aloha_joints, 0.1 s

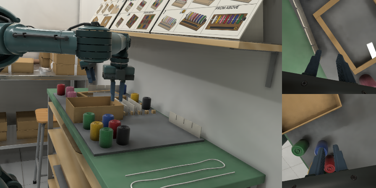R joints 94 56 -93 105 -88 89 -21, 452 -261 126, 0 1 -100, 94 -35 0, 20. L joints 85 41 -88 75 -97 74 -14, 605 248 93, 24 -8 -97, -74 -67 -12, 35. Torso joints 388. Base. Camera -69 -1077 369, 60 77 -22, 80 -60 9
[1.489, 0.714, -1.529, 1.308, -1.692, 1.299, -0.246, 0.32, 1.634, 0.983, -1.615, 1.834, -1.528, 1.557, -0.359, 0.18, 0.388, 0.000, 0.000, 0.000]

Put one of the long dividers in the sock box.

[1.475, 0.678, -1.513, 1.202, -1.696, 1.265, -0.165, 0.32, 1.634, 0.983, -1.616, 1.834, -1.529, 1.556, -0.358, 0.18, 0.387, 0.000, 0.000, 0.000]
